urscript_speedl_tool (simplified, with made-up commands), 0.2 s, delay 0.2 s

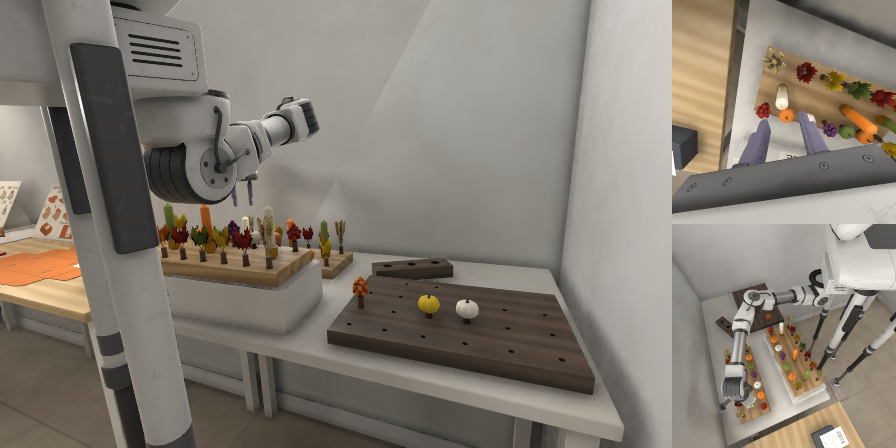R -322 175 1121, 0 100 -1, 99 0 12, 40. Base. Camera 382, -1 23 97, 100 5 0

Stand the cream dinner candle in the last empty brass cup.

speedl(in_tool([-0.116, 0.001, -0.035, 0.00, 0.00, 0.00]), a=5)
rq_move(162)
set_base([0.000, 0.000, 0.00])
